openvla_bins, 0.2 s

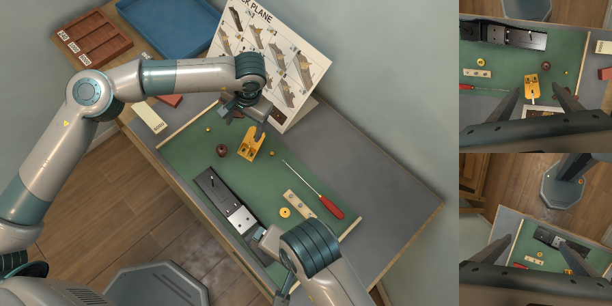R 118 242 715, 0 40 92, -82 -52 23, 128. L 41 -71 942, -1 41 91, -83 -52 22, 88. Base. Camera 1012, 0 -40 -92

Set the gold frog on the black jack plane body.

128 128 128 128 128 128 255 144 126 147 128 128 128 175 128 128 128
